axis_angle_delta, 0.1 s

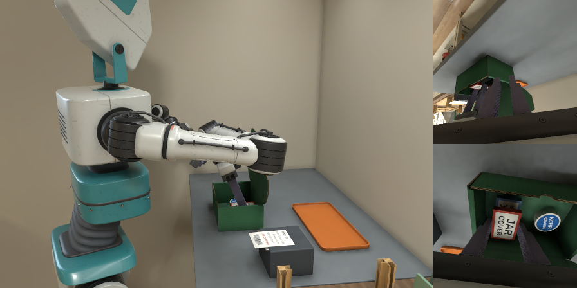R 426 -117 62, 34 -15 -93, 40 92 0, 54. L 415 151 138, 39 -63 -67, 86 52 0, 20. Base. Camera -153 -1029 542, 46 85 -25, 88 -48 -2

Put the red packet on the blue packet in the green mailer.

right position: -0.1 0.0 -1.9; rotation: 0.53 -0.55 0.65 0.1; gripper: 5.1
left rotation: -0.59 -0.81 -0.04 0.1
base: 0.0 0.0 0.0
